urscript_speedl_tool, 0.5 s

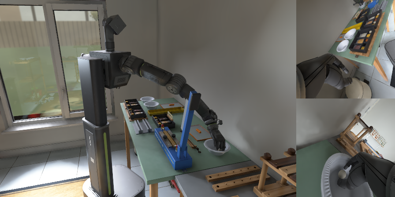R 401 630 931, 3 99 -17, 23 -17 -96, 18, tips 13 18 104, 13 61 105, 5 37 62, -8 34 56, -18 33 51. L -326 512 1901, 0 100 0, -97 0 26, 5, tips 12 -26 104, 13 -52 106, 5 -36 63, -9 -34 55, -18 -33 50. Base. Camera 652, -1 32 95, 100 2 0

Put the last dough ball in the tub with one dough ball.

speedl(in_tool([0.000, 0.001, 0.001, 0.00, 0.00, 0.00]), a=5) # right
rq_move(229) # right
set_thumb([0.000, 0.011, 0.000]) # right
set_index([0.000, -0.013, 0.000]) # right
set_middle([0.000, 0.000, 0.000]) # right
set_ring([0.000, 0.000, 0.000]) # right
set_little([0.000, 0.000, 0.000]) # right
speedl(in_tool([0.000, 0.000, 0.000, 0.00, 0.00, 0.00]), a=5) # left
rq_move(238) # left
set_thumb([0.000, 0.000, 0.000]) # left
set_index([0.000, 0.000, 0.000]) # left
set_middle([0.000, 0.000, 0.000]) # left
set_ring([0.000, 0.000, 0.000]) # left
set_little([0.000, 0.000, 0.000]) # left
set_base([0.000, 0.000, 0.000])
